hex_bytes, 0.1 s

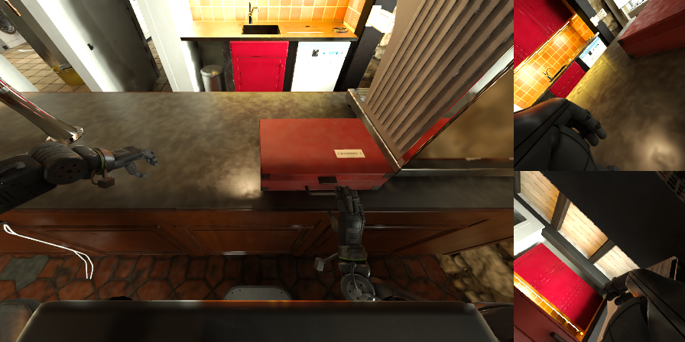R 220 441 227, 0 30 95, 0 -95 30, 81, tips 12 -10 103, 17 89 104, 4 89 105, -11 90 102, -24 88 86. L -341 425 334, 7 99 16, -41 17 -90, 32, tips 13 -17 105, 17 -62 105, 3 -62 105, -10 -62 102, -23 -64 92. Base. Head 0 52. Camera 556, 0 79 61, 100 0 0

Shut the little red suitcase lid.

7FF8007DA7F480080000080080080080080080080080080080080080080080080081081E7EB8087FC8009978008008008008008008008008008008008008008008006FF800801800800
